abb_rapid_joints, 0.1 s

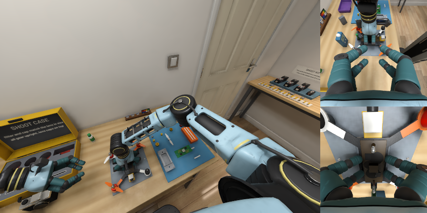R joints 82 6 -116 84 84 -62 -8, 410 26 826, 0 1 -100, 2 100 1, 41, tips 19 -29 113, 19 29 113, -19 29 113, -19 -29 113. L joints 54 80 -72 113 131 -56 9, 394 194 989, -2 -79 -62, -100 2 0, 26, tips 19 21 131, 19 -21 131, -19 -21 131, -19 21 131. Torso joints 753. Base. Camera 129 -34 1460, 67 -32 -67, -42 -91 0
T_ROB_R: MoveAbsJ [82.0,5.7,-116.2,83.9,84.3,-62.0,-7.6], vmax, fine, tool0;
T_ROB_R: g_MoveTo 41.4;
T_ROB_R: Set_thumb [18.6,-28.8,112.9];
T_ROB_R: Set_index [18.6,28.8,113.0];
T_ROB_R: Set_middle [-18.6,28.6,112.8];
T_ROB_R: Set_ring [-18.6,-29.0,113.1];
T_ROB_L: MoveAbsJ [53.8,80.5,-71.9,112.9,130.6,-56.5,8.8], vmax, fine, tool0;
T_ROB_L: g_MoveTo 25.6;
T_ROB_L: Set_thumb [18.6,20.9,131.2];
T_ROB_L: Set_index [18.6,-20.9,131.1];
T_ROB_L: Set_middle [-18.6,-21.1,131.4];
T_ROB_L: Set_ring [-18.6,21.1,131.1];
Set_torso [753.0];
Set_base [0.0,0.0,0.0];

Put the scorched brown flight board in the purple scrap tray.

T_ROB_R: g_MoveTo 40.8;
T_ROB_R: Set_thumb [18.6,-27.9,112.4];
T_ROB_R: Set_index [18.6,27.9,112.4];
T_ROB_R: Set_middle [-18.6,27.7,112.3];
T_ROB_R: Set_ring [-18.6,-26.1,110.2];
T_ROB_L: g_MoveTo 25.5;
T_ROB_L: Set_thumb [18.6,21.0,131.3];
T_ROB_L: Set_index [18.6,-20.6,131.4];
T_ROB_L: Set_middle [-18.6,-21.7,131.2];
T_ROB_L: Set_ring [-18.6,21.6,131.5];
Set_base [-0.1,0.1,0.0];
